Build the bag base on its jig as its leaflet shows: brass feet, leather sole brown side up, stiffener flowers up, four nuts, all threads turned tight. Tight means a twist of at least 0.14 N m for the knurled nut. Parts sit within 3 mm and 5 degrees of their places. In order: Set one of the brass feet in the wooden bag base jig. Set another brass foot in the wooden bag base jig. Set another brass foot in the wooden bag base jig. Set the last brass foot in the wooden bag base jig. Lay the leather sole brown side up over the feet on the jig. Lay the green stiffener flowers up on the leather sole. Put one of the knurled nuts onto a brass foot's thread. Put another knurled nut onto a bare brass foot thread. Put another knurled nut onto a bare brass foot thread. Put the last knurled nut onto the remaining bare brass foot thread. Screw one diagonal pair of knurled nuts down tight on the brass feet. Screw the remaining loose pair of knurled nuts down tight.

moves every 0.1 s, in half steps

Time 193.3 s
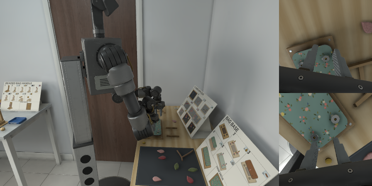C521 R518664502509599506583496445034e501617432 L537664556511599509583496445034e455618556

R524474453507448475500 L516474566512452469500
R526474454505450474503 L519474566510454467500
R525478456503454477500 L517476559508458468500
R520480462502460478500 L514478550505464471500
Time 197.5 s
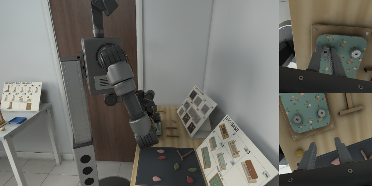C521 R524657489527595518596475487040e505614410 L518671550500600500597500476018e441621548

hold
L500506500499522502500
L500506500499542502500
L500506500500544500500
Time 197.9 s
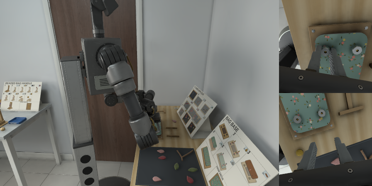C521 R524657489527595518596475487040e505614410 L518671550500600500591500459019e442621547

L500504500500530500500
L500504500500516500500
hold
hold
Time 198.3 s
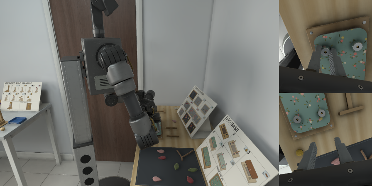C521 R524657489527595518596475487040e505614410 L518672550500600500587500451019e442621547

L500504500500522500500
L500504500500540500500
L498504499500542500500
L498502499500528500500
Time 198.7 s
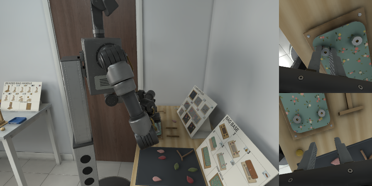C521 R524657489527595518596475487040e505614410 L518672550500600500574500433018e442621546

L498502499500514500500
hold
L500502500
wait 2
L500502500500500500510
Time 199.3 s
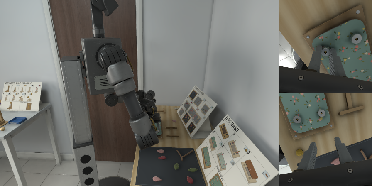C521 R524657489527595518596475487040e505614410 L518672550500600500571500430018e442621546

L500502500500500500509
hold
hold
L500490500
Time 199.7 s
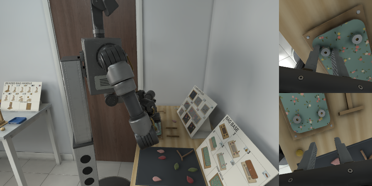C521 R524657489527595518596475487040e505614410 L518672550500600500571500430027e442621546

L500474500
L508464506501496498500
L518462519506486492500
L534466534511474486505
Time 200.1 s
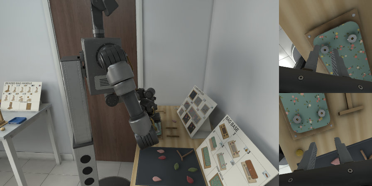C521 R524657489527595518596475487040e505614410 L519666551502600502574500433027e443620545

L544474547513464480500
L552482554513458474507
L555482556512458471500
L555482556511458470503
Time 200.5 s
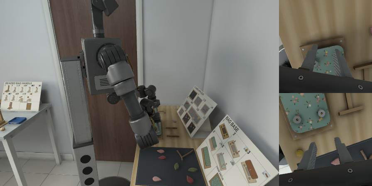C521 R524657489527595518596475487040e505614410 L529661561516598513589491454035e445620559

L554480555511458470500
L549482551508462471500
L544484545505468474500
L529490531502478481500
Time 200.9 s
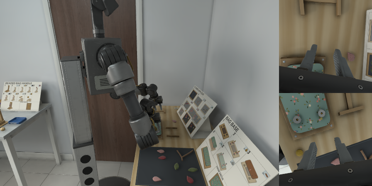C521 R524657489527595518596475487040e505614410 L539658571530592525594476478038e449616577

L516494515
L503498502500498497503
hold
hold
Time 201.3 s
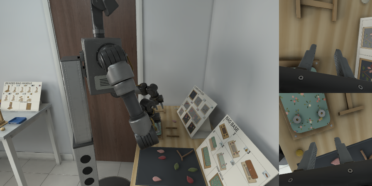C521 R524657489527595518596475487040e505614410 L541657573532591527594471482041e449615580

hold
hold
hold
hold
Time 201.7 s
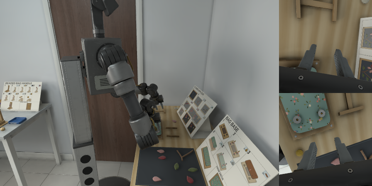C521 R524657489527595518596475487040e505614410 L541657573533591527594471482041e449615580

hold
hold
hold
hold
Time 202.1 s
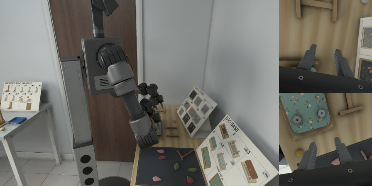C521 R524657489527595518596475487040e505614410 L541657573533591527594472482041e449615580

hold
hold
hold
hold
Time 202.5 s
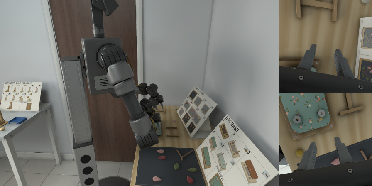C521 R524657489527595518596475487040e505614410 L541657573532591527594472482041e449615580

done
